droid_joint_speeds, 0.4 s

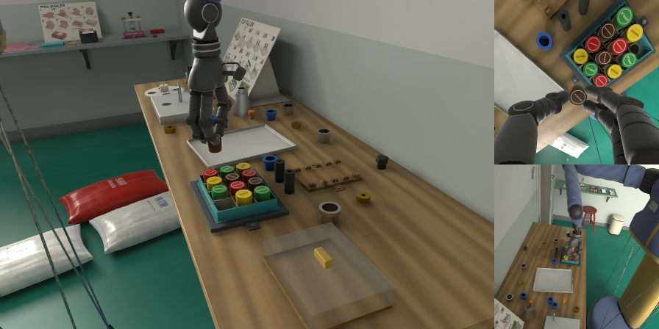R joints 89 42 -118 128 -67 -18 -35, 525 -193 119, 1 1 -100, -88 -47 -1, 25, tips 0 -24 177, 15 23 178, -15 23 178. Torso joints 883. Camera 92 -931 460, 52 73 -45, 80 -60 -4

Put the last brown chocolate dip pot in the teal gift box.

[0.03, 0.46, -0.14, 0.18, 0.04, -0.12, -0.27, 0.93, 0.000, 0.000, 0.000, 0.000, 0.000, 0.000, 0.000, 0.000, 0.000, 0.006]
